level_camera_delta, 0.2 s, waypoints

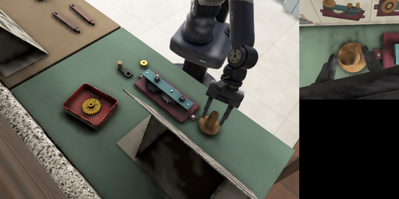R 259 694 427, -24 86 -46, -88 0 47, 53. Base. Camera 761, 5 81 58, 100 -6 0

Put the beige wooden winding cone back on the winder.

R500511501 B500500500
